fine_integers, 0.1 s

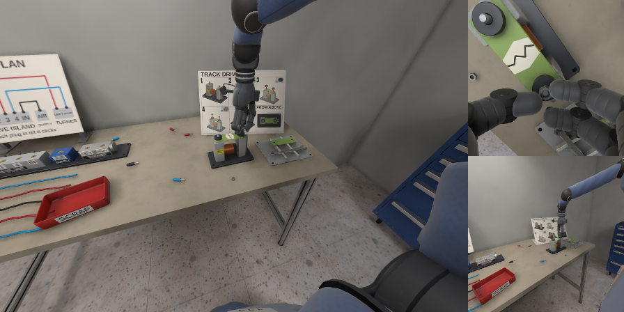R 631 -183 122, 0 0 -100, 79 -61 0, 3, tips 0 -15 159, 15 13 161, -15 8 158. Base. Head -14 40. Camera 137 -25 433, 74 -18 -64, -24 -97 0
63148,-18337,12248,-28187,-13870,4,324,0,-1528,15871,1517,1257,16102,-1517,836,15844,0,0,0,-2460,6966

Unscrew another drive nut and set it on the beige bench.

63185,-18424,13179,-28108,-13997,8,30,0,-1110,15664,1517,664,15796,-1517,847,15869,-4,2,1,-2454,6966
